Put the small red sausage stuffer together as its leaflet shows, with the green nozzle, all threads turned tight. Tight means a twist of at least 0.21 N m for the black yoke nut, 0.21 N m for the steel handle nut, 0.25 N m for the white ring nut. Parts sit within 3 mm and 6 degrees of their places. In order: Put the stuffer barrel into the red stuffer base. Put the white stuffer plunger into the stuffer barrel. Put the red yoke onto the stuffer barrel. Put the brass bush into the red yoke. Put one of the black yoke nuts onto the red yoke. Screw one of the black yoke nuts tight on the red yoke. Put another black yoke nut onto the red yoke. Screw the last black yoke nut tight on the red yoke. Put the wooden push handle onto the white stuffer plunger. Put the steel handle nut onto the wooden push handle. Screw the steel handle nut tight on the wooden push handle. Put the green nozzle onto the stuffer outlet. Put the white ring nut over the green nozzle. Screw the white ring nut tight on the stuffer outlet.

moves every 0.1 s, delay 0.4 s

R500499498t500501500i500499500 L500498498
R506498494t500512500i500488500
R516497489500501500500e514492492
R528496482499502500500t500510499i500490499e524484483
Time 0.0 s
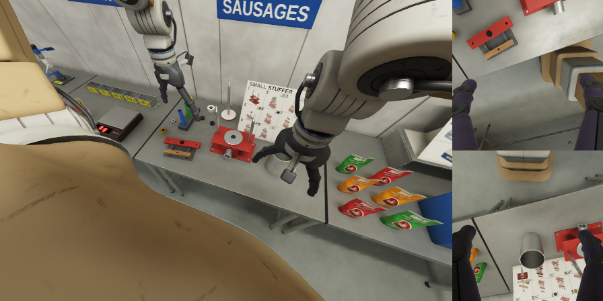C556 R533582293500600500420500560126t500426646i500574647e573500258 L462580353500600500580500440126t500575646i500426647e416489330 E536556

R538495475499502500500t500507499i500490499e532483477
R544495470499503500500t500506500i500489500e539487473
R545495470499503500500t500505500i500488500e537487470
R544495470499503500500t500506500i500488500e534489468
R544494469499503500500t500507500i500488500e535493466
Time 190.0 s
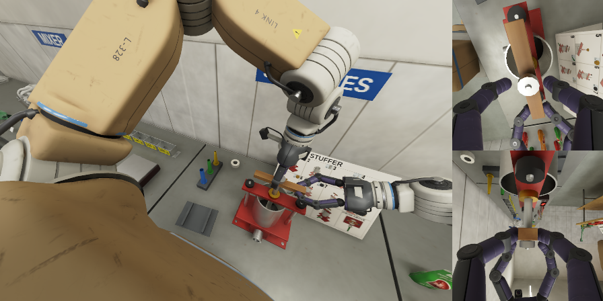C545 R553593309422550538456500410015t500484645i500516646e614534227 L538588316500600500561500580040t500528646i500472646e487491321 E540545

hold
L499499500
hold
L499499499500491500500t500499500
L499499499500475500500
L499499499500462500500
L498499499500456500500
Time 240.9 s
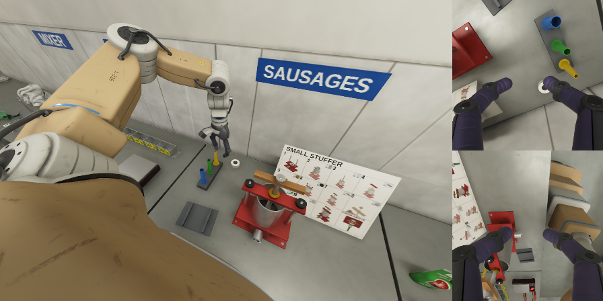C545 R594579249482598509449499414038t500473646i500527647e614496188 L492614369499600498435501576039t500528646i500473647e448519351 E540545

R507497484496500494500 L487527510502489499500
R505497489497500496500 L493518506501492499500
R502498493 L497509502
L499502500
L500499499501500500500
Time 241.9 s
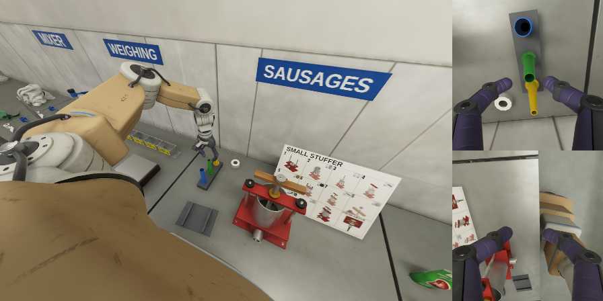C545 R601577235500600499447499415038t500473646i500527647e610491183 L478638382500600500414500551039t500528646i500473647e442537353 E540545

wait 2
L500507499t500498500i500504499
L499518500t500493498i500512497
R500499499 L498530501t500497500i500505499
L499536502t500501501i500497501
L499535501
L500531500
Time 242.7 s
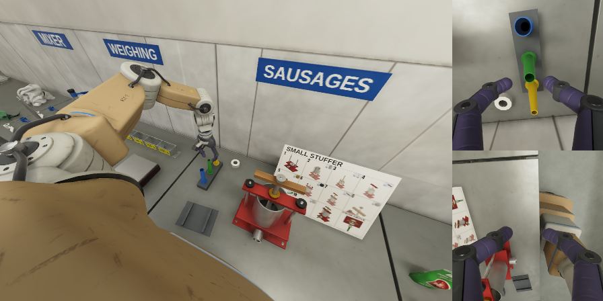C545 R601577235500600499447499415038t500473646i500527647e610492183 L478638382500600500414500551038t500528646i500473646e443538353 E540545

L500523499
L499516498
L499508498
hold
hold
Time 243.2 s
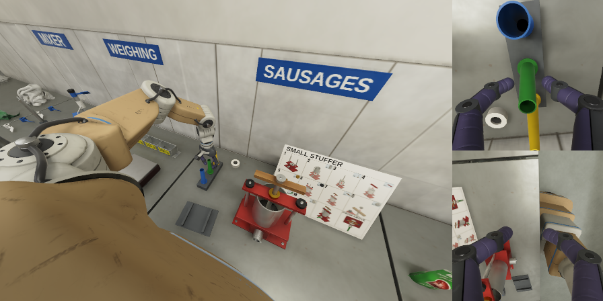C545 R601577235500600499447499415038t500473646i500527647e610492183 L478656383500600499414500552035t500526646i500475646e449549352 E540545

hold
L499499499t500488500i500511500
L499500499
Lt500498500i500502500
Lt500496498i500507497
Lt500490496i500515495
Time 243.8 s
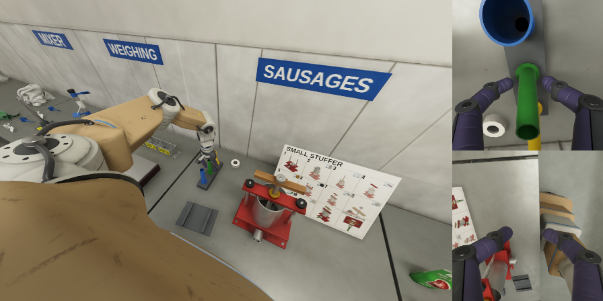C545 R601577235500600499447499415038t500473646i500527647e610492183 L478661383500600500414500552035t500526646i500474646e451553351 E540545

Lt500486494i500520492
Lt500487495
Li500518493
hold
hold
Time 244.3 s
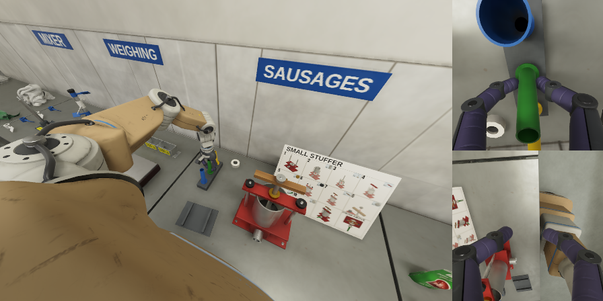C545 R601577235500600499447499415038t500473646i500527647e610492183 L477661383500600500414500552018t500517646i500483646e451553351 E540545

L500486499
L500473498500499499500
L500460497497495496500
L499455495493490492500
L500460491488484486500
L501468486485478481500
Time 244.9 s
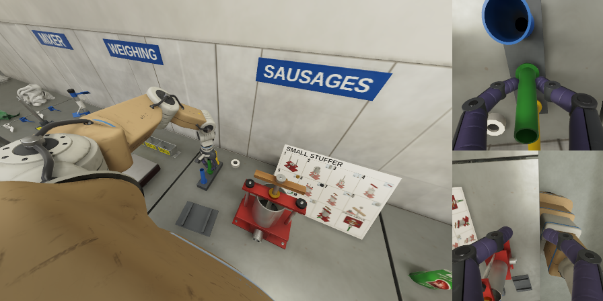C545 R601577235500600499447499415038t500473646i500527647e610492183 L478658383500600500414500551017t500517645i500483646e450552351 E540545

L502477482482475478500
L502483480482475478500
L503488479481476478500
L503491478481476478500
L503495479480476479500
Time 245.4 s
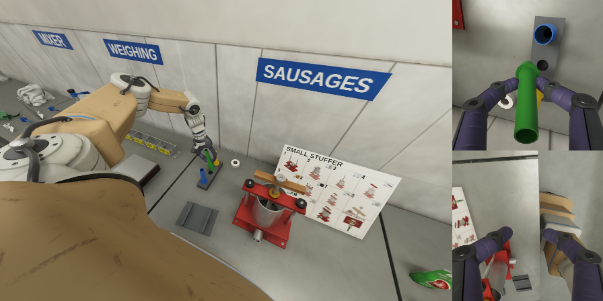C545 R601577235500600499447499415038t500473646i500527647e610492183 L479640379523596487407526526017t500517645i500483646e434543352 E540545

L502498479480476479500
L501502480480475478500
L500506481481476478500
L498510481481475478500
L497513479482475478500
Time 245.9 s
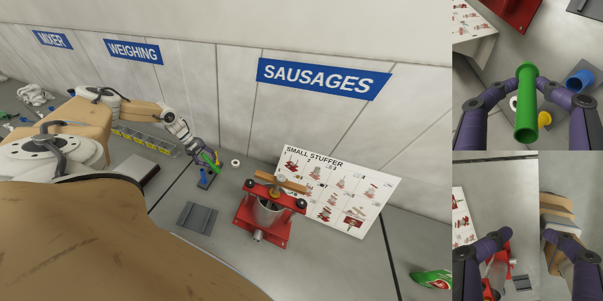C545 R601577236500600499447499415038t500473646i500527647e610492183 L482635369563574476423557474017t500517645i500483646e415547345 E540545

L496515478483474479500
L494515477483472479500
L493516475484471480500
L493516475485470480500
L494517476485469480500e506551448
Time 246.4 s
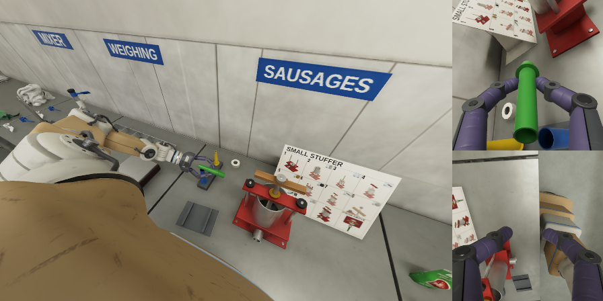C545 R601577236500600499447499415038t500473646i500527647e611492184 L482639360591540491466561429017t500517645i500483646e405559335 E540545

L494517478485470481500
L496518479485470482500
L496519480485469482500
L497518482486471484500
L498515485488476487500
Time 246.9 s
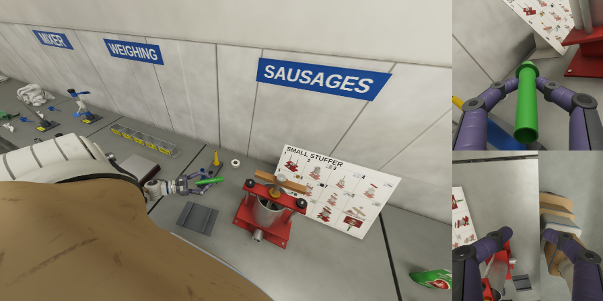C545 R601577236500600499447499415038t500473646i500527647e611492184 L480646351595511531524539411017t500517645i500483646e403582316 E540545

L499511489491481490500
L498508492494486493500
L498504495497492496500
hold
hold
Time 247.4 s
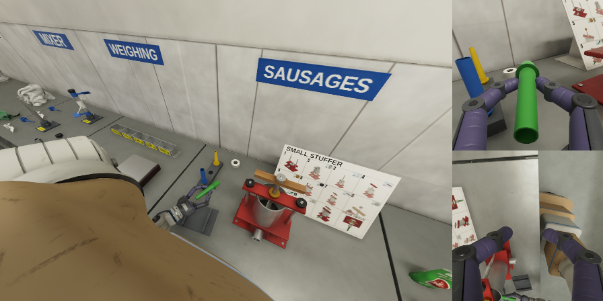C545 R601577236500600499447499415038t500473646i500527647e611492185 L478655344573500568568506427017t500517645i500483646e413601289 E540545

hold
hold
hold
L500499500
hold
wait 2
